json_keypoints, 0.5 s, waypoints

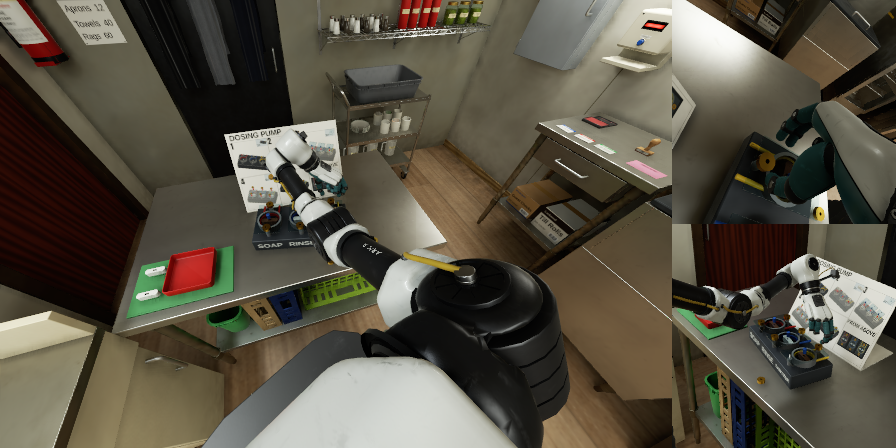R 523 -423 142, 0 0 -100, -61 -79 0, 42, tips 15 18 124, 24 75 125, 6 75 125, -10 40 66, -22 39 59. Base. Head -40 50. Camera 52 -54 682, 49 -41 -77, -64 -77 0
{"arm": {"points": [522.5, -423.1, 262.1, 541.7, -398.9, 142.0, 503.7, -447.7, 142.1], "thumb": [15.2, 18.3, 123.9], "index": [23.5, 75.1, 125.1], "middle": [6.2, 75.2, 125.1], "ring": [-9.9, 40.2, 65.5], "little": [-21.7, 38.8, 59.1]}, "base": [0.0, 0.0, 0.000], "head": [-0.698, 0.872]}

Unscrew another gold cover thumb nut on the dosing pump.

{"arm": {"points": [522.3, -424.0, 225.4, 540.8, -398.8, 105.4, 502.4, -448.0, 105.4], "thumb": [15.3, 18.2, 123.9], "index": [23.5, 75.4, 125.5], "middle": [6.1, 75.5, 125.1], "ring": [-9.9, 40.1, 65.5], "little": [-21.5, 38.8, 59.2]}, "base": [0.0, 0.1, 0.000]}
